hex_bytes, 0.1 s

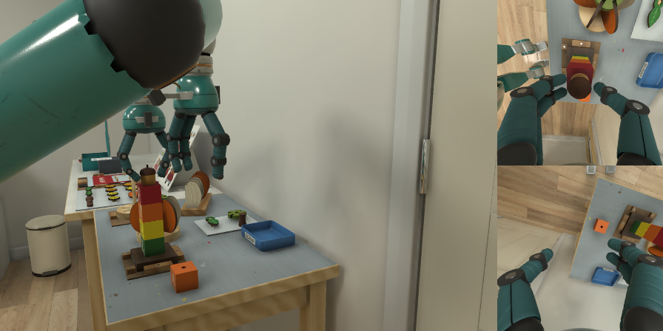R -85 105 585, 0 100 0, -69 0 72, 82, tips 0 -50 145, 12 49 147, -12 49 147. L -224 149 763, 0 100 0, 88 0 47, 40, tips 0 29 146, 12 -28 146, -12 -27 146. Base. Camera 361, 0 18 98, 100 2 0

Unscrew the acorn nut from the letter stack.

8008008008008008005998008008008008008008008008007F87FD7FE7FD7FFADEAFD800800800800800800800800800800800800
